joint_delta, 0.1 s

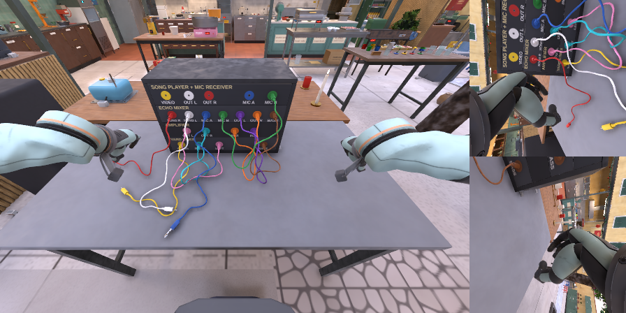R joints 79 88 -62 134 86 -113 92, 476 -334 197, 6 -53 -85, 100 3 5, 14, tips 15 21 90, 14 58 91, 5 36 62. L joints 95 93 -79 133 75 -85 68, 501 312 207, 22 48 -85, -94 33 -6, 14, tips 14 -21 91, 14 -58 91, 5 -37 63. Torso joints 198. Base. Head 0 35. Camera 176 0 520, 70 0 -71, 0 -100 0

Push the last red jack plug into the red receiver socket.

R500500500500500500500499t500500500i500500500m500500500 L508485486514535387625501t500500501i500500500m500500500 E499500
